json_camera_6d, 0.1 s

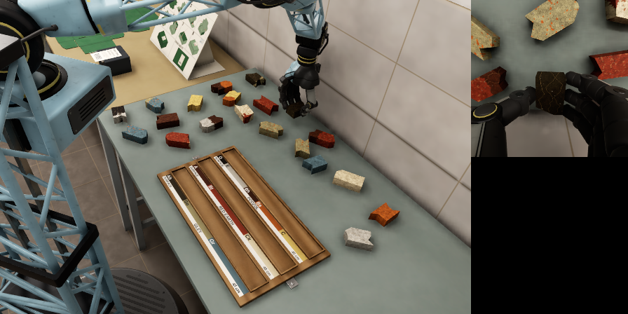R 222 -181 1391, -4 72 69, -54 -60 59, 39, tips 0 -31 175, 30 31 178, 0 31 178, -30 32 178. Base. Camera 889, 4 -73 -69
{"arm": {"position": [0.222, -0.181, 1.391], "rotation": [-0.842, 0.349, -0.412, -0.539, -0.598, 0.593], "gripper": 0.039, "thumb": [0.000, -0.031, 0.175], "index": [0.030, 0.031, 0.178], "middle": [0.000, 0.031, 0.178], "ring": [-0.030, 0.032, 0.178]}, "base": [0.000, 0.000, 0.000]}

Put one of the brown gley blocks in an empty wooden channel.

{"arm": {"position": [0.191, -0.179, 1.357], "rotation": [-0.908, 0.257, -0.331, -0.416, -0.643, 0.643], "gripper": 0.024, "thumb": [0.000, -0.018, 0.171], "index": [0.030, 0.024, 0.176], "middle": [0.000, 0.023, 0.176], "ring": [-0.030, 0.024, 0.176]}, "base": [0.000, 0.000, 0.000]}
